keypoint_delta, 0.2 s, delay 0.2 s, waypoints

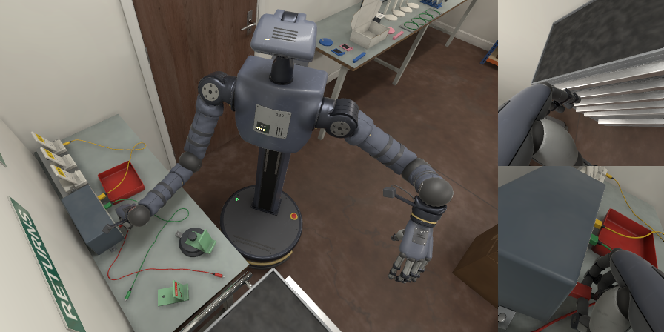R -462 1070 505, -22 97 -11, -62 -5 78, 2, tips 16 37 104, 18 62 107, 7 45 63, -10 43 55, -22 42 51. L 442 784 286, 0 100 0, 31 0 95, 96, tips 15 12 123, 21 -106 124, 4 -106 125, -13 -107 122, -28 -104 102. Base. Camera 1107, 3 79 61, 100 -4 0

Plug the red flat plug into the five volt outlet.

R499501491496500506501501499t507524485i507470477m500500500r500499500l501499500 L499500498500501501500501501 B500500500
